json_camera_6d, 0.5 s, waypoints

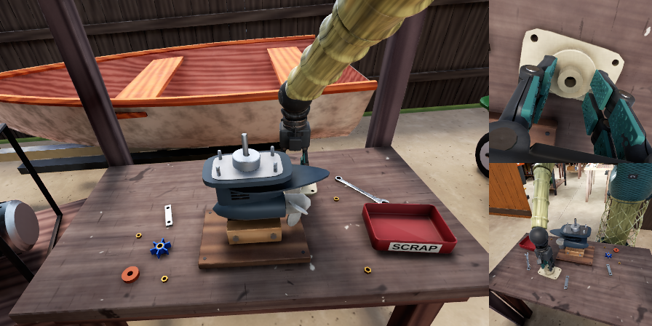R 147 18 818, 8 82 57, 99 0 -13, 42. Base. Camera 553, -7 -82 -56
{"arm": {"position": [0.147, 0.018, 0.818], "rotation": [0.100, -0.570, 0.815, 0.992, -0.004, -0.125], "gripper": 0.042}, "base": [0.000, 0.000, 0.000]}

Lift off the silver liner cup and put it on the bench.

{"arm": {"position": [0.107, -0.106, 0.688], "rotation": [0.047, -0.568, 0.822, 0.996, -0.040, -0.084], "gripper": 0.071}, "base": [0.000, 0.000, 0.000]}
